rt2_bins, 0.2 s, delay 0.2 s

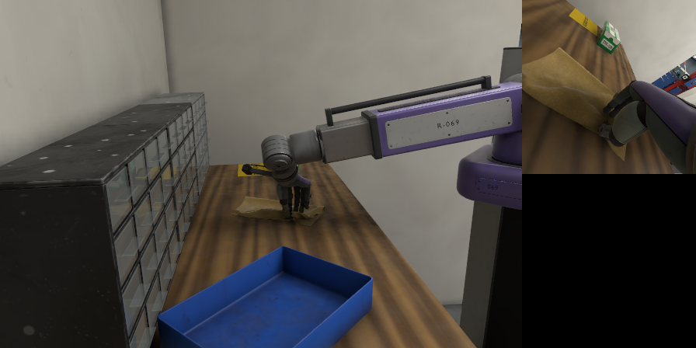R 294 -486 21, -8 -3 -100, -94 -34 8, 21, tips 15 30 122, 21 66 123, 4 65 123, -13 64 120, -28 66 108. Camera 1093 163 423, -70 -66 -28, -68 73 -3

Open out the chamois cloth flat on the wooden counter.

0 128 128 128 128 131 128 196 128 128 128 128 128 128 128 128 128 128 128 128 128 128 128
